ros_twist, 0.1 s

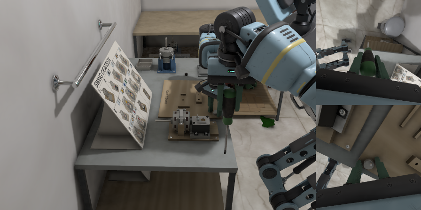R 403 -63 24, 0 0 -100, 66 -75 0, 34. L 440 349 299, -1 0 -100, 99 -16 -1, 31. Base. Camera 596 1053 721, 3 -86 -51, -100 -2 -3

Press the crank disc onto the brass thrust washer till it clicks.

right_twist: {linear: {x: 0.000, y: 0.000, z: 0.000}, angular: {x: 0.00, y: 0.00, z: 0.00}}
right_gripper: {position: 0.000}
left_twist: {linear: {x: 0.000, y: 0.000, z: 0.000}, angular: {x: 0.00, y: 0.00, z: 0.00}}
left_gripper: {position: 0.000}
cmd_vel: {linear: {x: 0.000, y: 0.000}, angular: {z: 0.00}}
